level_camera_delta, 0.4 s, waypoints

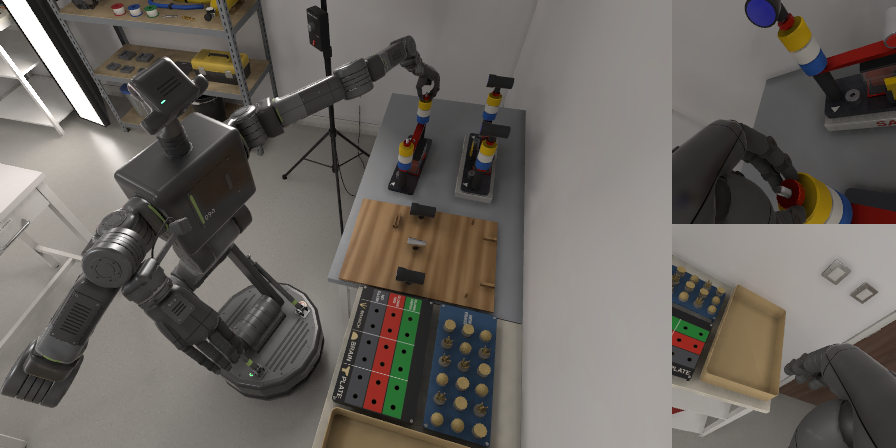R -253 676 279, 0 100 -1, 84 0 -54, 96, tips 15 -12 123, 21 106 124, 4 106 125, -13 107 122, -28 104 102. L 294 898 1287, 0 100 -1, -96 -1 -28, 18, tips 16 -30 124, 23 -65 125, 7 -62 125, -10 -40 61, -21 -40 56. Base. Camera 1126, -4 79 61, 100 5 0

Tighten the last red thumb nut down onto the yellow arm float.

R500500500 L500500501500473500503t500501500i500499500m500499500r500500502l500501501
